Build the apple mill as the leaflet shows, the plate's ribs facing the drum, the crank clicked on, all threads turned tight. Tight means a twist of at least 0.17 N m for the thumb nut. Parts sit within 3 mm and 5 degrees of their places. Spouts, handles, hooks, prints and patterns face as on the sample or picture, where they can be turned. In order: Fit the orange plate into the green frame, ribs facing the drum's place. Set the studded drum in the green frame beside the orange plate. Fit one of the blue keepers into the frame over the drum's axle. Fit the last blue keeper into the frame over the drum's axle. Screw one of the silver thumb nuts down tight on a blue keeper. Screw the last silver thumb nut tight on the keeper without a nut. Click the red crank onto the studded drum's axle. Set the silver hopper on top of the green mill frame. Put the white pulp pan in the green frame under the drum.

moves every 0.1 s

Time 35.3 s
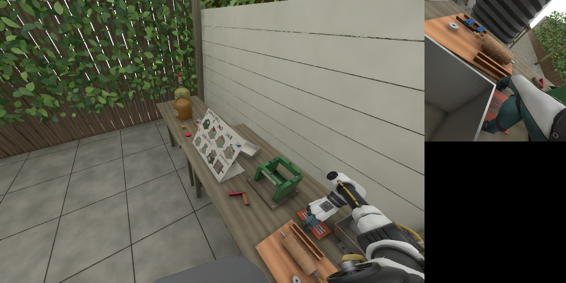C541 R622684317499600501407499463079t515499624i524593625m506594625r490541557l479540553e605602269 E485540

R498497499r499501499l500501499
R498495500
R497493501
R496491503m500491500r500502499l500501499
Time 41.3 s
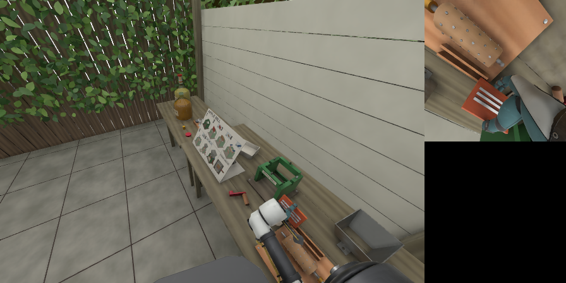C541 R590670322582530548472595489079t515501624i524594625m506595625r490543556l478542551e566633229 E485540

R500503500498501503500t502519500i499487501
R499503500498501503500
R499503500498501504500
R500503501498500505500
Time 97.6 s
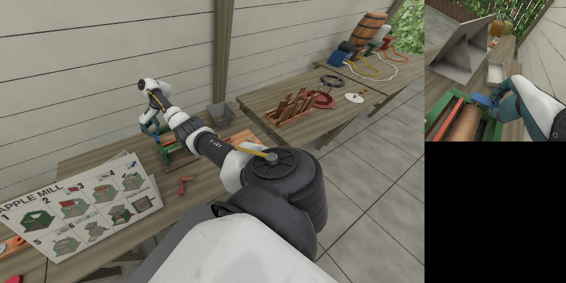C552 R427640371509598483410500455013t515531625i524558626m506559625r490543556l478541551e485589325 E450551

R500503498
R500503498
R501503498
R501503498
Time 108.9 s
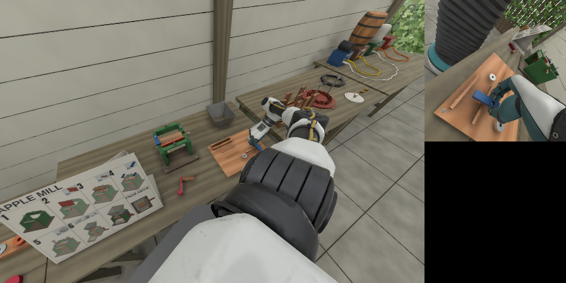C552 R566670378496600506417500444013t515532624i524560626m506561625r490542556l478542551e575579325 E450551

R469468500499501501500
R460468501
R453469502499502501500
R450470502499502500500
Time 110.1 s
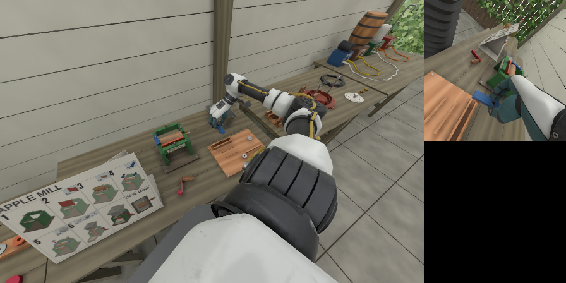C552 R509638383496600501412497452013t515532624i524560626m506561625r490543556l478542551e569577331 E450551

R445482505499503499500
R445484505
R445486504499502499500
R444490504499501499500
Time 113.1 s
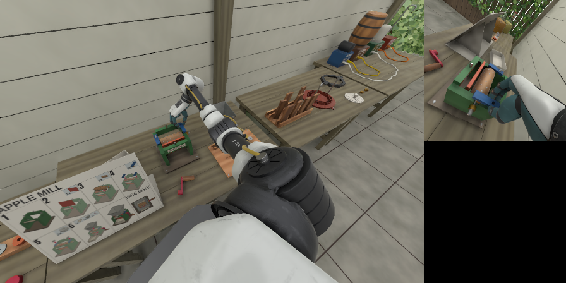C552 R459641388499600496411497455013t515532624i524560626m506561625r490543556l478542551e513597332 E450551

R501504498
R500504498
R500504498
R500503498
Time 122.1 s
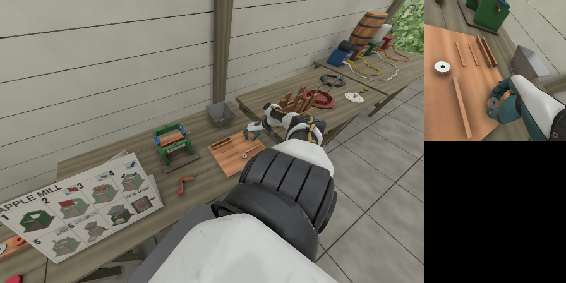C552 R563677394500600500406500535023t515527625i524564626m506566626r490540566l479539560e574584323 E450551

Rt501516495i498494498m500494497r500500497l500500497
Rt502519494i498493497m500492497l501500497
Rt502517495r500500497
Rt502517495i499490497m499491497r500500497l501501497
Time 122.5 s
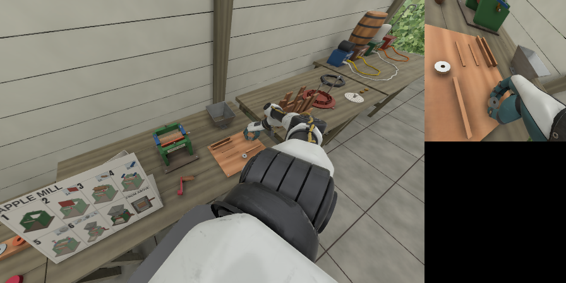C552 R563677394500600500406500535020t515530624i523565625m506566625r490540563l479539557e574584323 E450551

Rr500500497
Rt502518495m500490497r500500497
Rt503518494r500500497l500500498
Rt503519494l500500498
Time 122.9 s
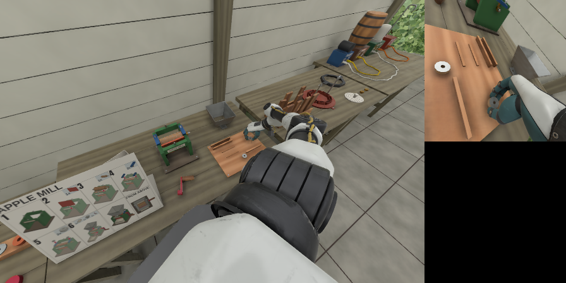C552 R563677394500600500406500535020t515530624i524564625m506565625r491540560l479540554e574584323 E450551

Rr500501498l500500498
Rt502520494i498490497m499490496l500501498
R499496498r499501499
R499493498
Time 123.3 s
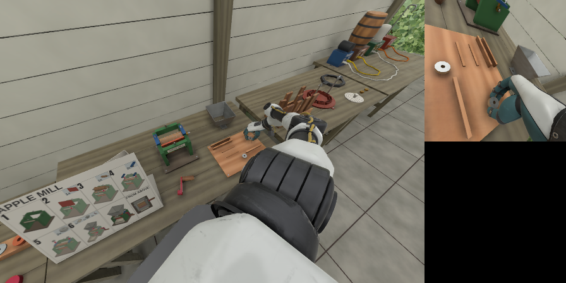C552 R563677394500600500406500535020t515530624i524564625m506565625r490541558l479541552e574584323 E450551

R498489499r499501499l500501499
R493484500
R487479501500500499500
R478475503500499499500r500502499
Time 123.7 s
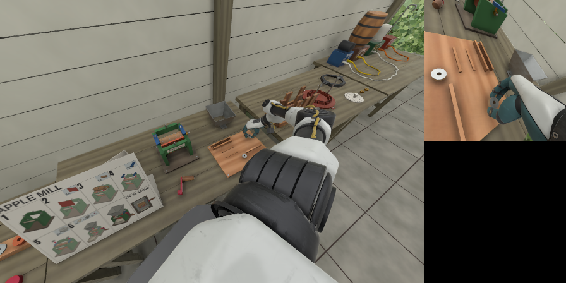C552 R560671395501600500406501535020t515530624i524564625m506565625r490541557l478541551e577578324 E450551

R469473505499499498500
R460473506
R453474507499499498500
R450475505
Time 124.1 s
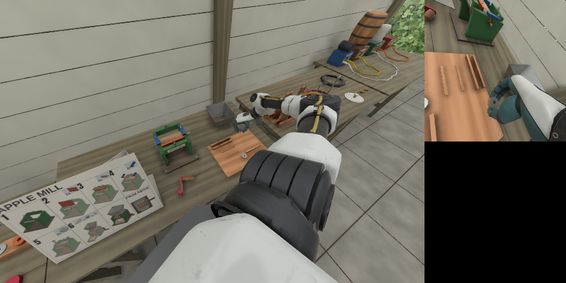C552 R543661398503600498406504534020t515530624i524564625m506565625r490543556l478541551e577568327 E450551

R448474504500500499500
R449474501500501500500
R450474499500502500500
R451475496500503500500
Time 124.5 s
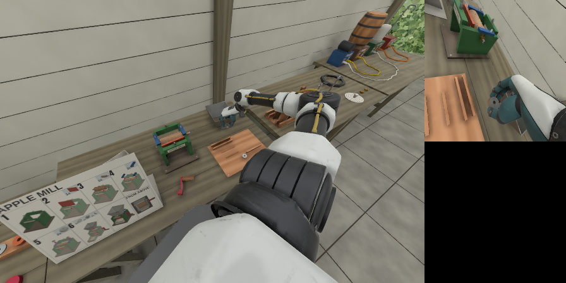C552 R522651399504600498406505535020t515530624i524564625m506565625r490543556l478541551e576567329 E450551

R449476494500503501500
R449477492500504501500
R450477490500505502500
R451479489501505502500
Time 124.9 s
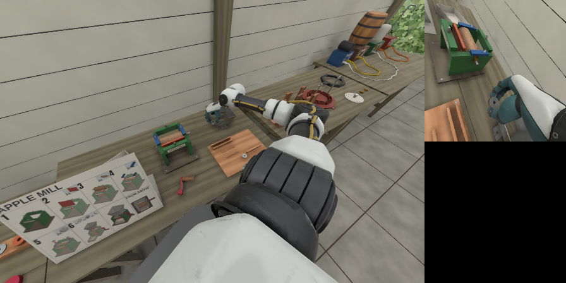C552 R501642396502600497409503540020t515530624i524564625m505565625r490543556l478541551e573577327 E450551

R450481488501504501500
R448482488501504501500
R447483488501505501500
R447485488502505501500
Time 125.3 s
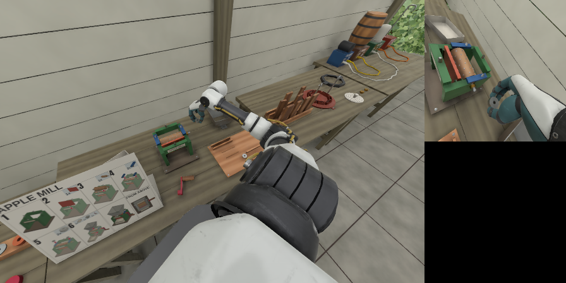C552 R482636392500600498411501545020t515530624i524564625m505565625r490543556l478541551e558597325 E450551

R449488489502504500500
R454493491502503500500
R462499493501502500500
R473504494501502500500
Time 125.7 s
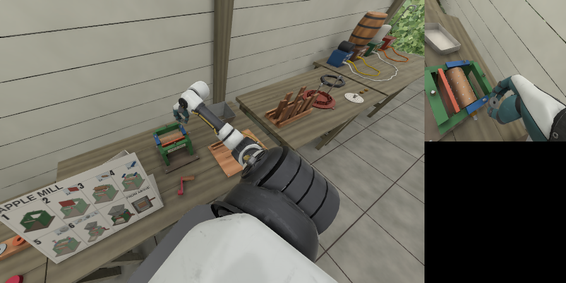C552 R463634388500600500413500550020t515530624i524564625m505565625r490543556l478541551e535611321 E450551

R483506496
R492507497t501520493
R498506498
hold
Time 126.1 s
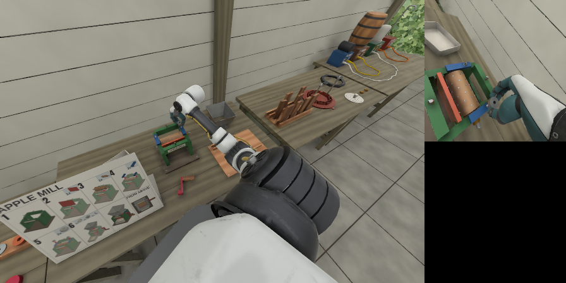C552 R459637388500600501414500551019t514530624i524564625m505565625r490543556l478541551e528614318 E450551

hold
R500498499
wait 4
R501499499
hold
R501498499500500499500
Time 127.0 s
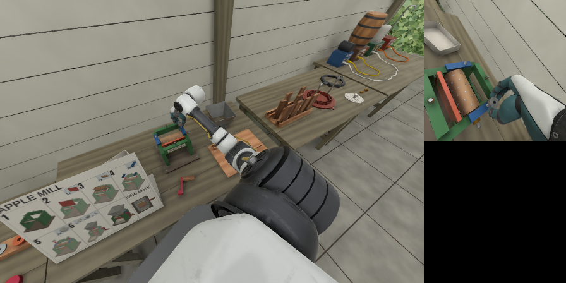C552 R459638388500600501414500551019t514530624i524564625m505565625r490543556l478541551e529614318 E450551

hold
hold
hold
R500499498501500500500
R500500497502500501500
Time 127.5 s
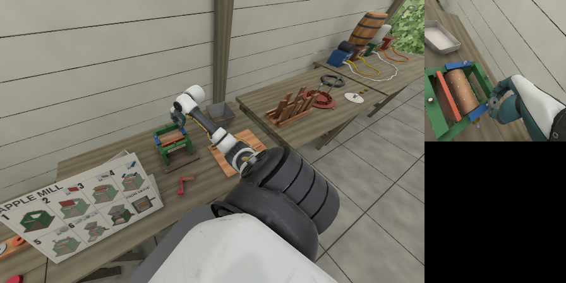C552 R459637388501600501414500551019t514530624i524564625m505565625r490543556l478541551e528614318 E450551

R500501497
R500502498
R500503499
R500503498
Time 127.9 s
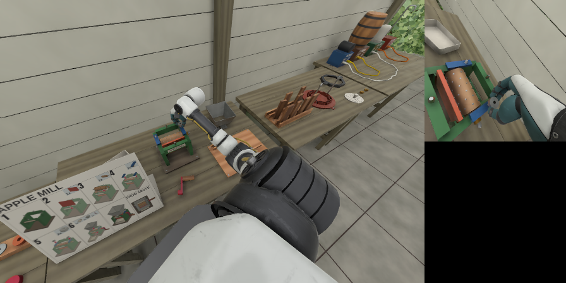C552 R459639388500600502414499551019t514530624i524564625m505565625r490543556l478541551e529615317 E450551

R500503498
R500503498
R500503499
R500502499
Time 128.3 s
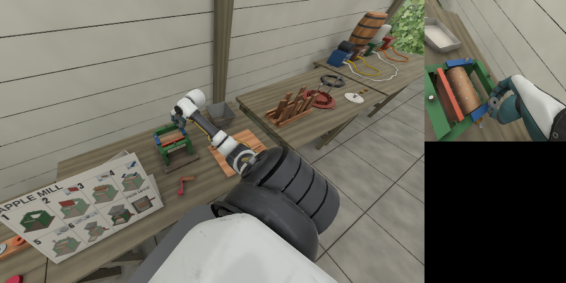C552 R459641388500600502414499551019t514530624i524564625m505565625r490543556l478541551e529615317 E450551

R500502498
hold
R500498499500500500500t503519494m501490496
hold
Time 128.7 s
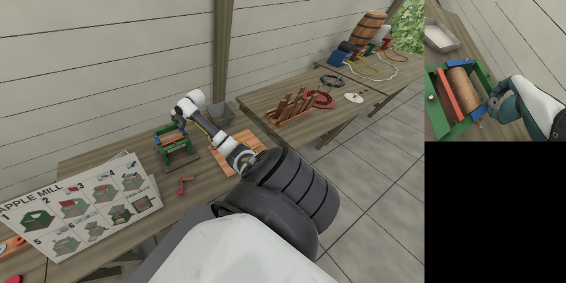C552 R459641388500600503414498551019t514530624i524564625m506565625r490543556l478541551e529615317 E450551

hold
hold
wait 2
R499499498500513500500
R499499498500526500500
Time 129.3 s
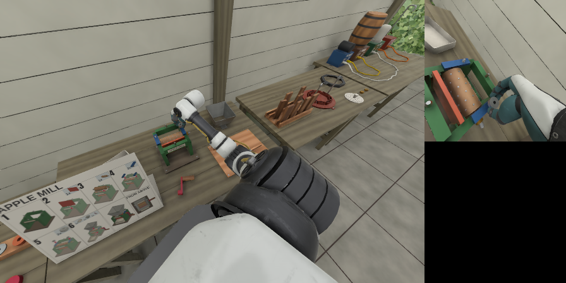C552 R459641388500600502421499561020t514530624i524564625m507565625r490543556l478541551e528616315 E450551

R499499497500532500500
R499499498500532499500
R499499498500532499500t505519494m499489495
R498499499501530500500t504515496i499492498m499491497
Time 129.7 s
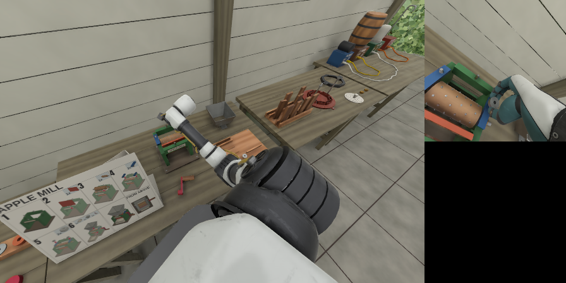C552 R459641388501600502455499590020t513530624i524564625m507565625r490543556l478541551e519621308 E450551

R490499502502518502500t501505499i500497499m500497499
R483498507503504503500t500499500i500502500m501502500
R481498514502496503500t501499499i500506500m501505500
R487499521501494501500t501505499i500504501m500503501
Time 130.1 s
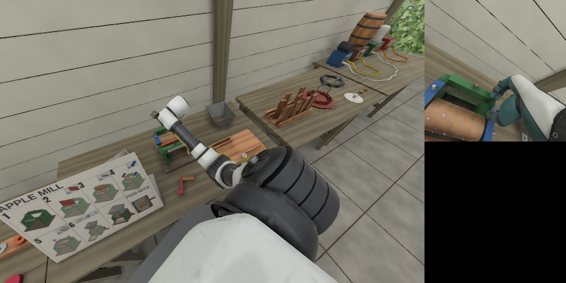C552 R453641392498600504461496592031t515521625i524566625m507568625r490543556l478541551e511621308 E450551

R498500523501494500500t499505499i500503501m500503501
R509499520501494500500t497498499i500507500m500507500r500499502l500499501
R517498512501494500500t496493500i500508500r500497503l500499503
R519498501501494500500t495491500i500505500m499503500r500498506l500499503
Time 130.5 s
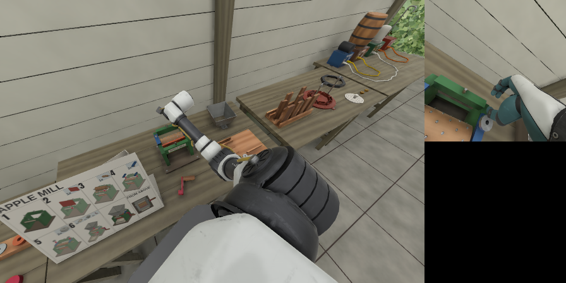C552 R456641398497600504454495589030t517529623i524573625m507574625r490541558l478540553e514617312 E450551

R514499489501494499500t494483500i500506500m499505500r500500504l501499506
R507500482500493499500t496481501i500504500m499503500r500500503l500500504
R494499481500493500500t501476501i500506500m500506500r500500502l500500502
R484498485500494501500t505482500r500500502l500500502
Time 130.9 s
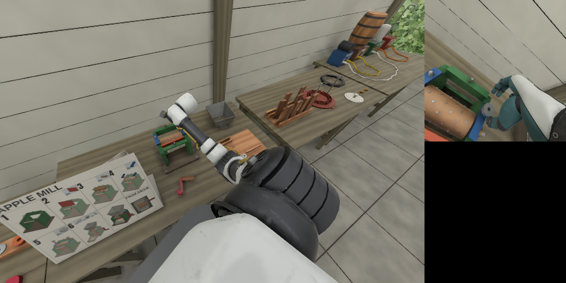C552 R456641392497600504446495584056t511508624i524579625m506579625r490541563l478540557e519619311 E450551

R479498494500495500500t505486499i500506500m500506500r500500502
R479499504500495500500t503496500i500507500m500507500r500500502
R484498513500494500500t501504501r500500502l501500501
R491498518500494500500t501507501
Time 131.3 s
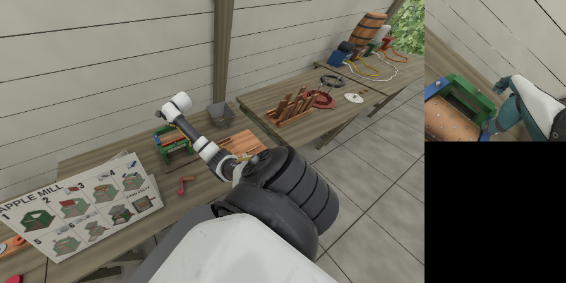C552 R449641395497600503440496580072t518499624i524586625m506586625r490541565l479540559e512617312 E450551

R502497517501494500500t499509501
R512498513501494500500t495509500l500499501
R519498505501494500500t491507500
R520499495500494500500t489501500
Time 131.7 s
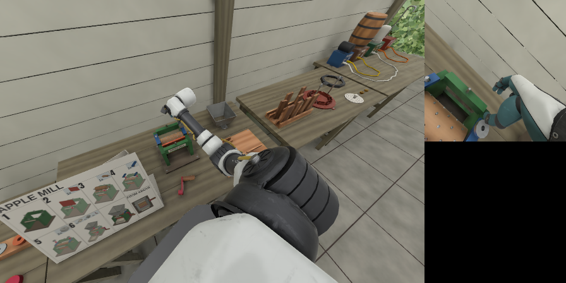C552 R453641399496600504434495575054t517518624i524586625m506586625r490541566l479539560e515614317 E450551

R515500484500494499500t491494500
R507501477500494499500t496489500
R495500477500494500500t501487500
R484499482500494501500t506488500
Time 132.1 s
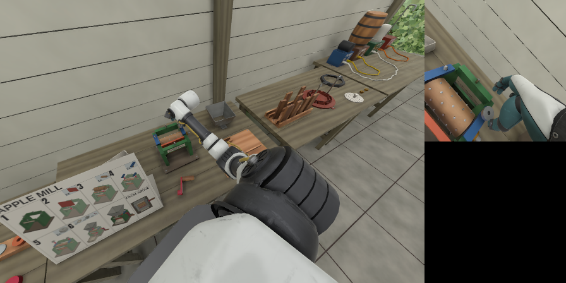C552 R453641392497600504427495569066t505505623i524586625m506586625r490541566l479539560e520617314 E450551

R478499491500494501500t509494501
R478498501500495500500t511501501
R484499511500495500500t509507501
R493500517500495500500t504510501
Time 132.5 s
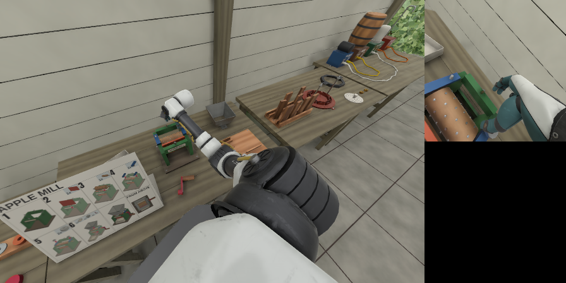C552 R447641394497600503422495563071t520500624i524586625m506586625r490541566l479539560e514615316 E450551

R505499516500494500500t500510500
R515498511500494500500t494508500i500497500m500497500
R522499501501494500500t491500500i500499500m500499500
R522499490501494500500t492501500i500495500m500495499l500500499
